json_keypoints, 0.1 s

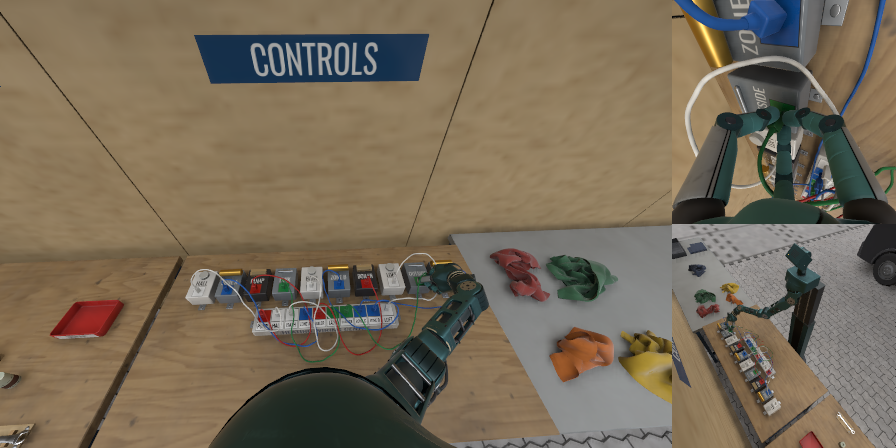R 482 -410 83, 44 19 -88, -76 59 -25, 9, tips 0 -15 152, 6 4 149, -14 8 152. Base. Camera 108 -11 827, 69 -11 -71, -16 -99 0
{"arm": {"points": [428.8, -433.3, 187.7, 492.7, -418.8, 86.2, 470.4, -401.4, 78.8], "thumb": [0.0, -15.3, 152.2], "index": [6.2, 3.6, 148.5], "middle": [-14.0, 8.1, 152.3]}, "base": [0.0, 0.0, 0.000]}

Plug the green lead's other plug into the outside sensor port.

{"arm": {"points": [429.4, -433.4, 184.7, 497.1, -422.4, 84.2, 466.1, -398.2, 74.1], "thumb": [0.0, -19.1, 152.1], "index": [16.7, 9.5, 153.3], "middle": [-16.4, 9.0, 152.5]}}
